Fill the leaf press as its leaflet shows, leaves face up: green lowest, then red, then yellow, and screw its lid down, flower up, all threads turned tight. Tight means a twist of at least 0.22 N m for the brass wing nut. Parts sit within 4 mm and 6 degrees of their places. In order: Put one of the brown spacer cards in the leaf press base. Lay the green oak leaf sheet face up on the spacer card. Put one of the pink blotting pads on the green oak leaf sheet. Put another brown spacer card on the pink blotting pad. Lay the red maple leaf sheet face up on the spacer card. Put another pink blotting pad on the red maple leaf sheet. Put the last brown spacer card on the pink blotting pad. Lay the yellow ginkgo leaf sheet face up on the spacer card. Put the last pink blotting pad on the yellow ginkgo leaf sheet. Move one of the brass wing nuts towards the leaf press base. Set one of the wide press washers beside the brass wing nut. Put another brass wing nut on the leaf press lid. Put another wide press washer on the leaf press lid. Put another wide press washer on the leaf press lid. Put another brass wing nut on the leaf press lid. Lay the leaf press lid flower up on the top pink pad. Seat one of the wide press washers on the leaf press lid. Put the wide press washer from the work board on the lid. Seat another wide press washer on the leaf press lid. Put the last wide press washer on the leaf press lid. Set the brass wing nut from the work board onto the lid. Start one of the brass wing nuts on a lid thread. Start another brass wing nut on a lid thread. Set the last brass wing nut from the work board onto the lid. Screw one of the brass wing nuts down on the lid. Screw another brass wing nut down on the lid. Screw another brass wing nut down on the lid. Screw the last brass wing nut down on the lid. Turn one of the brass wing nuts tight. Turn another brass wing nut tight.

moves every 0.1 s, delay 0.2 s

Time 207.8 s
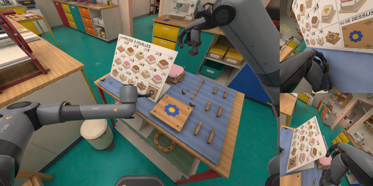C547 R548553356500600500483500598025t517518607i527575609m506544575r487540567e607562287 L483630350500600500527500404011t517474607i526435609m506456574r487460566e404578294 E500547

Lt500498500i499505500
Lt500497500i500505500
Lt500497500i500505500
Lt500496500i500505500
Li500505500
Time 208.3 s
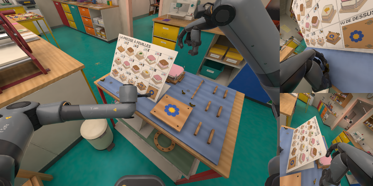C547 R548553356500600500483500598025t517518607i527575609m506544575r487540567e607562287 L483630350500600500527500404006t517471607i525440609m506456574r487460566e404578294 E500547

Lt500499500i500501499
Lt501497498i500504497m500500498r500499498
Lt501493497i499507495m500500497r500500497
L500498500t501493497m500500497r500500497
L500493501t501492498i499508497m500500497r500500497
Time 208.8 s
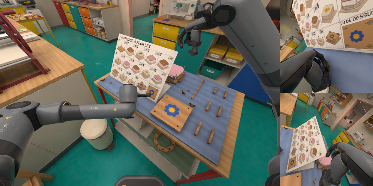C547 R548553356500600500483500598025t517518607i527575609m506544575r487540567e607562287 L483630350500600500528500404002t517469607i525443608m506456574r487460566e404578294 E500547

L500488501t502493498i500507497m500500497r500500497
L502485499t502496499i500504498m500500497r500500497
L510483493500501500500t502497499i500503498m500500497r500500497
L521483486500503500500m500500497
L533488480500504500500m500500497r500499498
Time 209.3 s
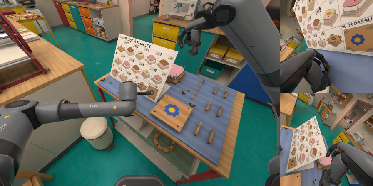C547 R548553356500600500483500598025t517518607i527575609m506544575r487540567e607562287 L483626350500600500528500404001t517468607i525445608m506456569r487460561e404577294 E500547

L542492476500505500500e529503515
L547495475500506501500e535502516
L548495478500506500500t501496499i500504498m500499499r500499499e539504514
L550495483500506500500t501495499i500505498m500499499e542502513
L551495488500507500500t501494498i499506497m500499499r500499499e545499512
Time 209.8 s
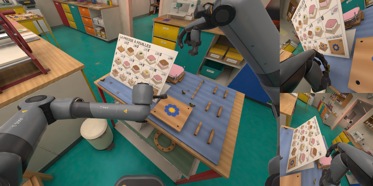C547 R548554356500600500483500598025t517518607i527575609m506544575r487540567e607562287 L502620339500600500520500402001t517468607i525444608m506456565r487459558e417578301 E500547

L552494495500507500500t501493497e546496510
L553495500500506499500t502492497i500507496m500500499e546494507
L552495503500506499500i499508495e545490505
L548497504500506500500t502492497e541480505
L537503504500504500500t502491496i499509495e532482503
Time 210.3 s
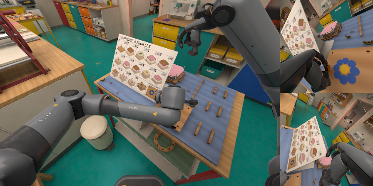C547 R548554356500600500483500599025t517518607i527575609m506544575r487540567e607562287 L530617334500600500508500400001t516468607i525445609m506455564r486457557e442577307 E500547

L524510503500502499500
L511513502
L503512501500501499500
L500511501t503492497i499508496
L500511500t503495499i500505498
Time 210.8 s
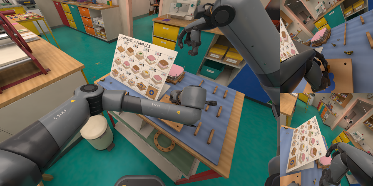C547 R548554356500600500483500598025t517518607i527575609m506544575r487540567e606562287 L547620336499600500502500400001t516468607i525445609m506455563r486457557e457572307 E500547

L500507500t503496499
hold
L499504500500500500500t502494498i499506497
Lt502493498
Lt502494498i500505497
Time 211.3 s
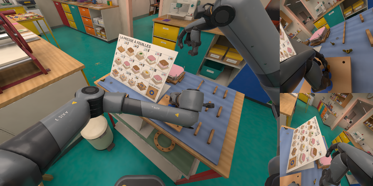C547 R548554356500600500483500598025t517518607i527575609m506544575r487540567e607562287 L548624337500600500501500400001t517468607i525445609m506455563r486457557e457574307 E500547

Lt501498499i500502499
Lt500501500i500499500
Lt500502500
Lt500502501i500498501
Lt500503501i500497501
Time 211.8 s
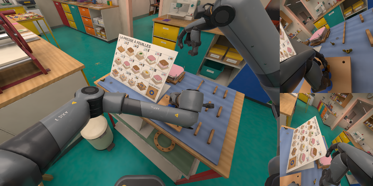C547 R548554356500600500483500598025t517518607i527575609m506544575r487540567e607562287 L548624336500600500501500400002t516468606i525444608m506455563r486457557e457574307 E500547

Lt500507502i501491501m500500502r500501501
Lt501511501i501484501m500501506r500501505
Lt501513501i502483501m500502507r500502506
Lt501512502i501486501m500501507r500502506
Lt501508501m500500505r500501505
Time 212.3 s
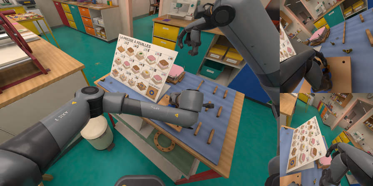C547 R548554356500600500483500598025t517518607i527575609m506544575r487540567e607562287 L548624336500600500501500400014t517476606i526434608m506456567r487459560e457574307 E500547

Lt500499501i500500501m500499504r500500504
L500503500i500504501
L500499500t500496501
L499494500t500499500i500501500
L498485500t500496499i500503499m500500499r500500499
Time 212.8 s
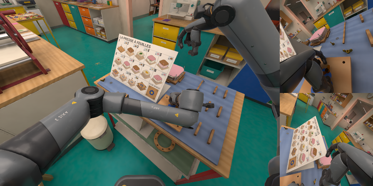C547 R548554356500600500483500598025t517518607i527575609m506544575r487540567e607562287 L548624336500600500501500400022t517481607i526427609m506456574r487460567e457574307 E500547

L494478499t500492498i499507497m500500497r500500497
L478480499t499500500i500502500m500500501r500500501e479493505
L461486499t500501501i500500501m500500501r500500501e462495505
L451490499i500497502m500500502e453499502
L448492500e450500498
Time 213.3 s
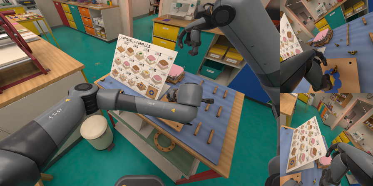C547 R548554356500600500483500598025t517518607i527575609m506544575r487540567e606562287 L541615336500600500501500400015t517476607i526432608m506456574r487460566e452571308 E500547

L448495504e449500494
L449498508e450497491
L449501513e452495488
L450503518
L453506521
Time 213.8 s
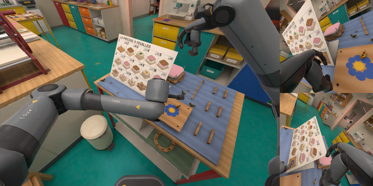C547 R548554356500600500483500598025t517518607i527575609m506544575r487540567e607562287 L514612338500600500501500400017t517477608i526430609m506456575r487460567e426571306 E500547

L454507524
L456507525e466493481
L455507525e468491480
L454507525e471491480
L454507525e474491480
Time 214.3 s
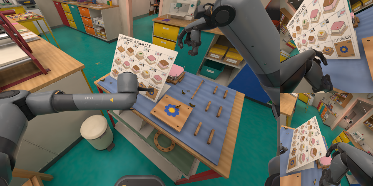C547 R548554356500600500483500598025t517518607i527575609m506544575r487540567e607562287 L488616350500600500501500400017t518477608i526430609m506456575r487460567e403568297 E500547

L455508524
L456507524
L462506521
L471504516
L482503509
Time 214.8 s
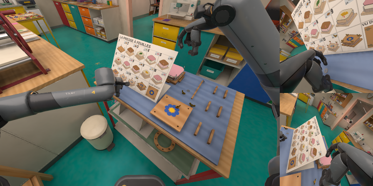C547 R548554356500600500483500598025t517518607i527575609m506544575r487540567e607562287 L463619363500600499501499400017t518477608i526430609m506456575r487460567e390564287 E500547

L492501504
hold
hold
L501500500
hold
L501501501
